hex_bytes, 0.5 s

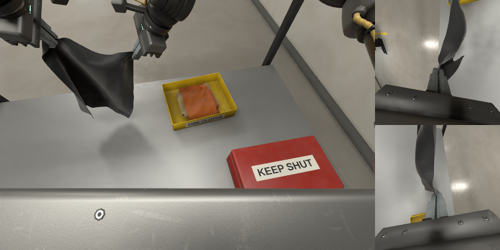R -152 338 426, -59 79 15, -26 -36 90, 2. L -325 253 376, -19 86 47, -4 47 -88, 3. Base. Head 0 61. Camera 672, 0 87 48, 100 0 0

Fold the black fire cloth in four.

8C39605CF74C5246A5FFF7D188E8207AD7EC48BFFF800800800800800
